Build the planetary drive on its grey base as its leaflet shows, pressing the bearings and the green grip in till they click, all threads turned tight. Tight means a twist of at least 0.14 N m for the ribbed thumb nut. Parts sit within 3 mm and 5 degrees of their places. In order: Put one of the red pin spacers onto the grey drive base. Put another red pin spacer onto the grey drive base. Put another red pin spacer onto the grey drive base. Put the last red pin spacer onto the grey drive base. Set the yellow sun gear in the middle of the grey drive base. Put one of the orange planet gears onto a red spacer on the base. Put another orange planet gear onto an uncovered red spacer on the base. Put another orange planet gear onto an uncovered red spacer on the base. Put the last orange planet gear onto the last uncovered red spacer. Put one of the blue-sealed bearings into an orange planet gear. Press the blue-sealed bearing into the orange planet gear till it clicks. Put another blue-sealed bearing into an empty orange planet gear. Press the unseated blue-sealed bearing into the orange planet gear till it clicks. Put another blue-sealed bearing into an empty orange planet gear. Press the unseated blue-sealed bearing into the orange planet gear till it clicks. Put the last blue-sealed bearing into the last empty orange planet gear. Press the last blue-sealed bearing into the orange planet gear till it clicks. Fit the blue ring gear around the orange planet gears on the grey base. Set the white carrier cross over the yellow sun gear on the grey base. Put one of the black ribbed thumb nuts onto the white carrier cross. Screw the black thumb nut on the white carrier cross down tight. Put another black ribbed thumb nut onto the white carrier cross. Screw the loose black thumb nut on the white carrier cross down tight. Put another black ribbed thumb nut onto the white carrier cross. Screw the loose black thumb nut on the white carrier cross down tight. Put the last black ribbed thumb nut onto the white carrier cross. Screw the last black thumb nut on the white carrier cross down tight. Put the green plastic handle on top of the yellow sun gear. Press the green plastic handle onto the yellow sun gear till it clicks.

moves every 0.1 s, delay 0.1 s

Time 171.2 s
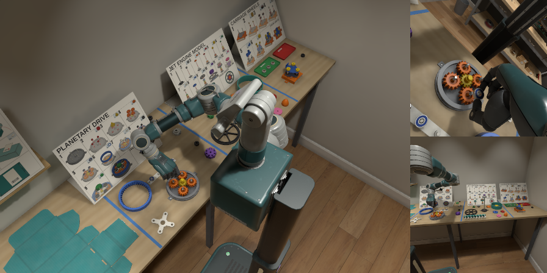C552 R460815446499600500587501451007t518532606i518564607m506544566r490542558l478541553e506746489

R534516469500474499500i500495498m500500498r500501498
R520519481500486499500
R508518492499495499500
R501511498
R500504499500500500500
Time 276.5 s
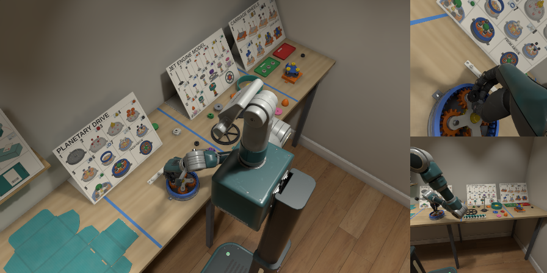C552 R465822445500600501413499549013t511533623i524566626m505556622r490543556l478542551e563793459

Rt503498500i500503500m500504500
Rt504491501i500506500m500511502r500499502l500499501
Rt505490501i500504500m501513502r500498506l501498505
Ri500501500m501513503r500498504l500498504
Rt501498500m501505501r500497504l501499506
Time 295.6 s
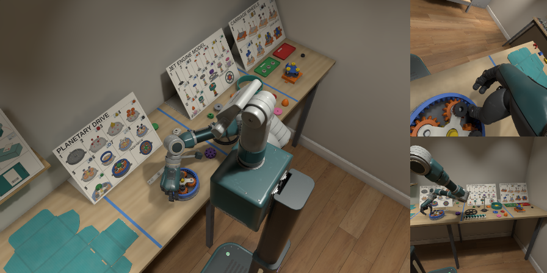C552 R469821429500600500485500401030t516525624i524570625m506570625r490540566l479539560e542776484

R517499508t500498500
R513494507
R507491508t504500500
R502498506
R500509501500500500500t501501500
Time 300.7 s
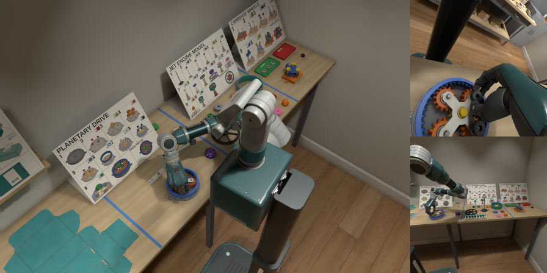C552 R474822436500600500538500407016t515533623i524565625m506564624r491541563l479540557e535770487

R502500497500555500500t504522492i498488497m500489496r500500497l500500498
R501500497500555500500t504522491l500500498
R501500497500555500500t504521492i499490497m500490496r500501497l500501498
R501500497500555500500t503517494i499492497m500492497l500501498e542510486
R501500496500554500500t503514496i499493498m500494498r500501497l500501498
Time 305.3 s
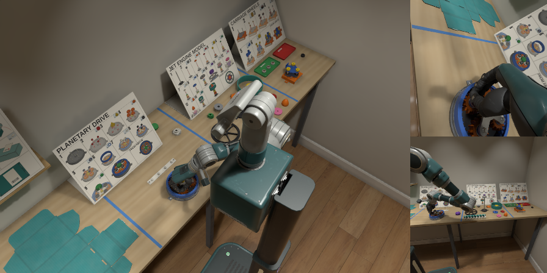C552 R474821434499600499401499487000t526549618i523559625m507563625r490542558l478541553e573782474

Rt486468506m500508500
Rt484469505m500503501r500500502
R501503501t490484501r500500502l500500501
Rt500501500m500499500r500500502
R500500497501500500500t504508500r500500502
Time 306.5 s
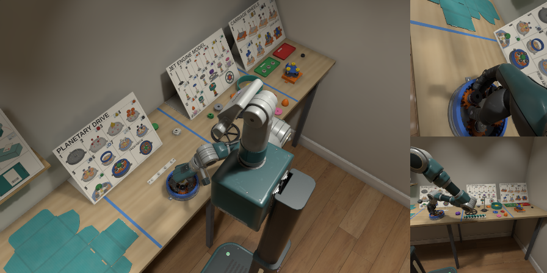C552 R475822435500600500401500488032t515523624i524570625m506570625r490540566l478539559e573782474

hold
hold
hold
R500499499500492500500
R499500499500482500500
R499500500500470500500
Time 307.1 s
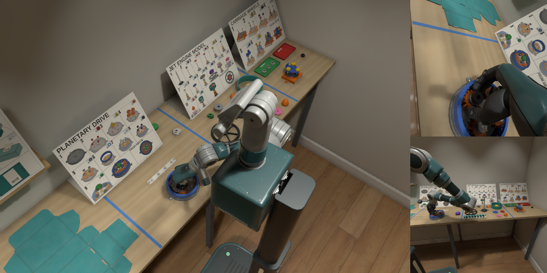C552 R475822435500600500401500483032t515523624i524570625m506570625r490540566l478539559e573781475

R499500500500459500500t500503500i500498500m500498500
R499499500500454500500t500508500i500493500m500492500e475476529
R499499499499456500500t500504500i500497500m500497500
R500499498499465500500t501510498i499496500m500496499r500500499l501501499
R500499499499476500500t500501500m500498500r499500500l501500500
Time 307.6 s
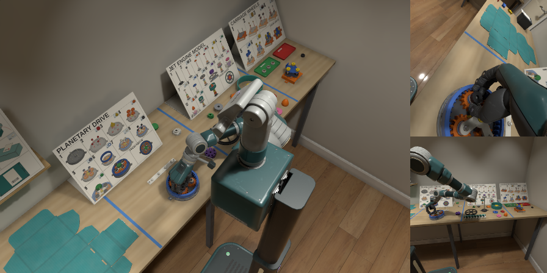C552 R475822435500600501436501423022t515528625i524565625m506565625r490540566l478539559e562770489

R500499498500487500500t500499500i500496500m500496500r500500501
R500499498500497500500t499502499i500499500m500499500r500500501l500500501
R500500499500508500500t500517495i499493498m499494497r500500498l500501499
R501500499500517500500t501529489i498489496m499489495r500500497l500500497
R501499498500530500500t501524492i498490497m499491496r500500497l501500497
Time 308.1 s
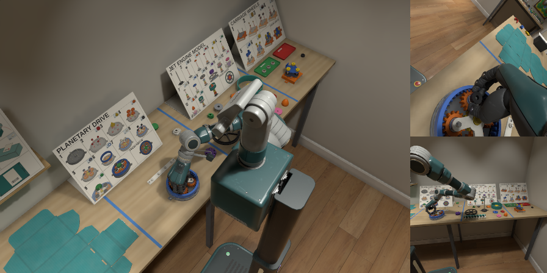C552 R475822435500600500451500413019t517529624i524563625m506563625r490540566l479539559e558769490

R500499498500541500500i498489496m500489496r500500497l501500497
R499499499501545500500t505524491i498489496m500488495r500500497
R499499500501545500500t509527490i498488496m500485494r500500497l500500498e524525470
R499499501501537501500t512530487i498488495m499483492r500500497l500500498
R498499502501525501500t512532486m498481491l500501498
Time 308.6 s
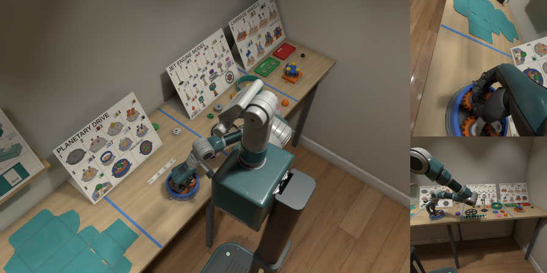C552 R475822435501600500410501457016t509532623i523560624m507565625r490540562l479539555e570776482

R498499503501513500500t511533485i498488496m498478490r500501497l500501498
Rt512533485l500501498
hold
R498499503501501500500t513533485r500501498l500501499
R498500503501502500500t513532486l500501499
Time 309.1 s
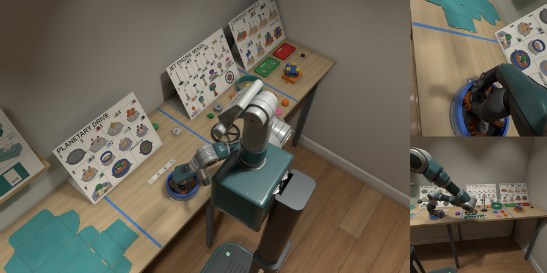C552 R476822434500600500401500487014t511533623i525558624m507566625r490541558l478541552e573781475

R498500503501506500500
R498500503501512500500t510529487i496490495m498479490r499502499
R499500504501515499500t500523491i497490496m498477490
R502500504501514499500t492512495m498485494
Rt491506497i499492497m498488495
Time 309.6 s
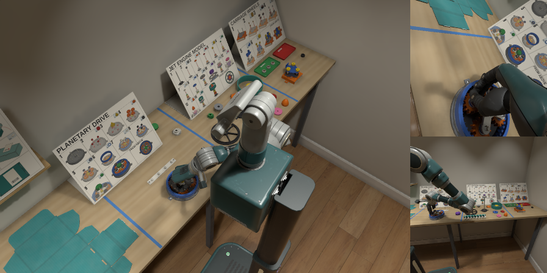C552 R474822434499600499400499498000t527550618i523556623m507561624r490542556l478542551e573785470

R505500504501503499500t491503499i499493498m497489496
Rt490498501i500495499m499492497
Rt490495503i500497499m499493497
Rt491492504i500497500m500494498
Rt490488505i500500499m500498499r500499502l500499501
Rt489479506i500506500m500504499r500499504l500499503
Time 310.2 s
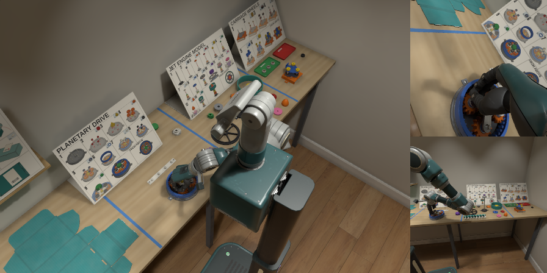C552 R474821434499600499400499509000t528551618i524559625m506561626r490543556l478542551e573786468

Rt488473506i500511500m500509499r501497507l501497506
Rt487470507m500509500r500498508l501498507
R504504504t485468506
Rt483470504m500502500
Rt491487500i500501500l500500501
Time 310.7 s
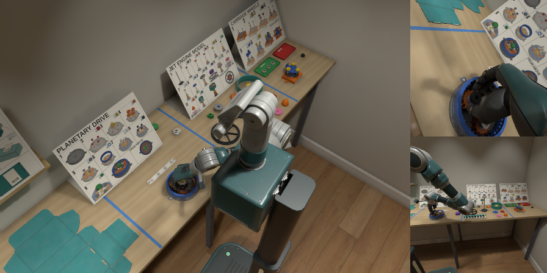C552 R475822436500600500400500509033t516522625i524569625m506571625r490540565l478539559e574786468

Rt500502500r500500501
Rt504508500
Rt504508500
hold
Rt501502500
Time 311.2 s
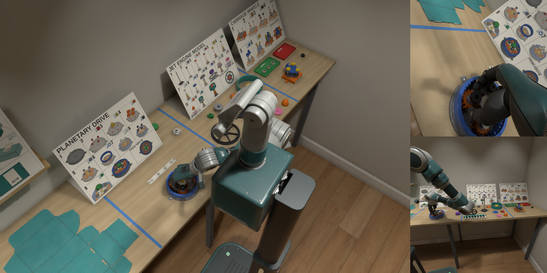C552 R475822435500600500400500509033t514522625i524570625m506570625r490540566l478539559e574786468

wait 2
R500496498
R500492498
R500486499
R500482499
R500482499498500500500
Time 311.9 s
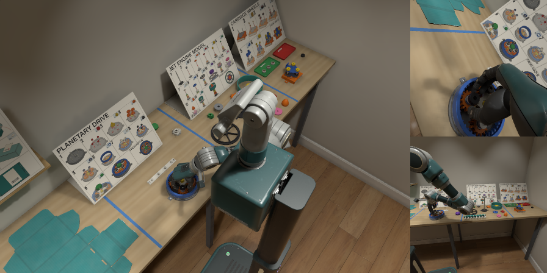C552 R475819435500600500400500509032t515523625i524570625m506570625r490540566l478539559e573786469

R500485499495500500500
R501489500495500500500
R501493500497500501500
R500496499
hold
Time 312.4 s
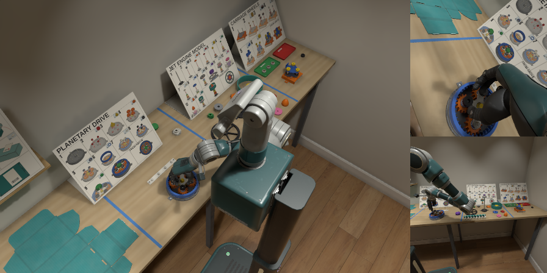C552 R475812435499600494400500509032t515523625i524570625m506570625r490540566l478539559e572784471

hold
hold
hold
B499497500
B498493500
B496488500
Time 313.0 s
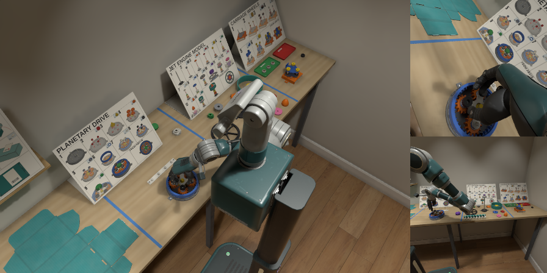C552 R475811435499600494400500509032t515523625i524570625m506570625r490540566l478539559e572784471

B494483500
B492478501
B491473501
B490469500
B488465500
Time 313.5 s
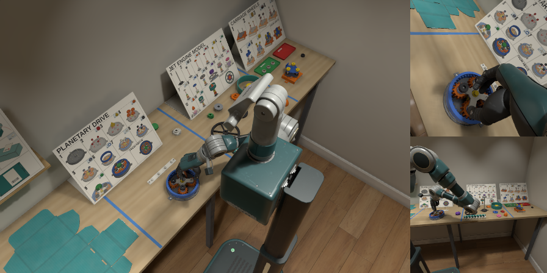C552 R482811441499600494400500509032t515523625i524570625m506570625r490540566l478539559e581784478

B487462501
B486458501
B485455501
B484452501
B483450501
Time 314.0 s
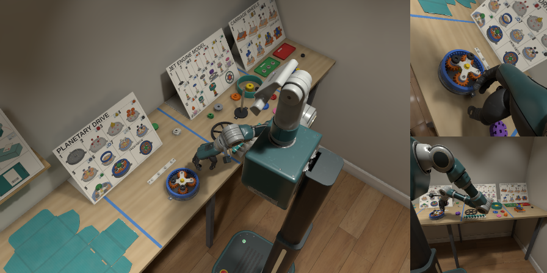C552 R501811455499600494400500508032t515523625i524570625m506570625r490540566l478539559e598784491

B482448500
B481446500
B481445501
B481444501
B482444501
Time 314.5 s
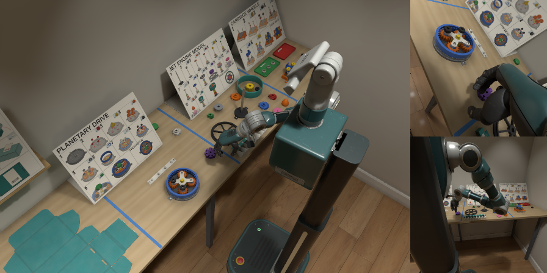C552 R525811473499600494400500508032t515523625i524570625m506570625r490540566l478539559e622784510

B482444501
B481445501
B481446501
B482448501
B483450501
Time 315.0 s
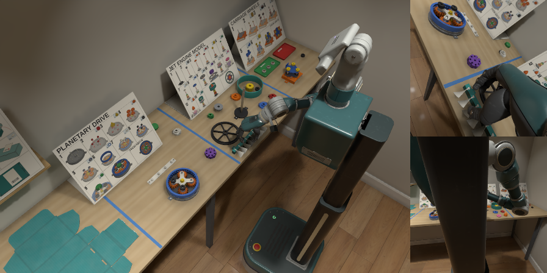C552 R550811492499600494400500508032t515523625i524570625m506570625r490540566l478539559e646784529

B484452501
B485455500
B486458500
B487461501
B488465501
